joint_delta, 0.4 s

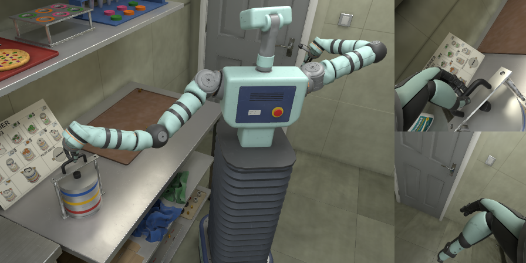R joints 103 103 -105 123 -133 63 -98, 456 -383 1169, 22 27 -94, 77 -63 0, 81, tips 13 -10 103, 18 89 104, 3 90 105. L joints -48 43 114 56 109 -120 -20, -228 742 1105, 5 4 -100, -75 -66 -7, 8, tips 13 -30 104, 20 -51 106, 5 -50 106. Torso joints 360. Base. Camera -1177 403 1884, 81 -10 -57, -9 -99 4

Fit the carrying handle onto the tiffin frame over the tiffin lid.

L513491496496486513475492t500492497i500503499m500505498 B500500500
